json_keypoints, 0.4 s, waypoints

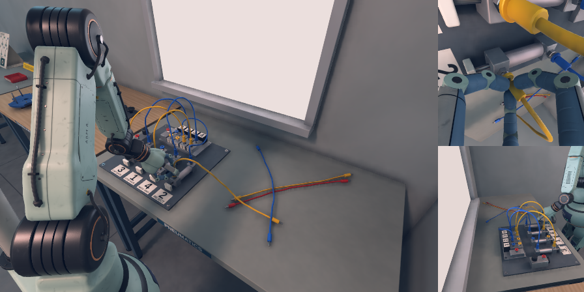R 387 148 68, 50 -33 -80, 69 -41 60, 9, tips 0 -11 130, 12 6 132, -13 6 131. Base. Camera -50 -369 693, 65 46 -60, 57 -82 -1
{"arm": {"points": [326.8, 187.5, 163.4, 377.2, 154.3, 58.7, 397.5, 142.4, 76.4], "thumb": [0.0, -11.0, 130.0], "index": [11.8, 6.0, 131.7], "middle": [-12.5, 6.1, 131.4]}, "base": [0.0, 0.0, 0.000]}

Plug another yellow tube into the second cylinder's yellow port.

{"arm": {"points": [325.8, 188.4, 161.4, 376.0, 155.3, 56.6, 396.1, 143.5, 73.9], "thumb": [0.0, -12.2, 129.9], "index": [12.7, 6.9, 131.6], "middle": [-13.7, 6.7, 131.3]}, "base": [0.1, 0.0, 0.000]}
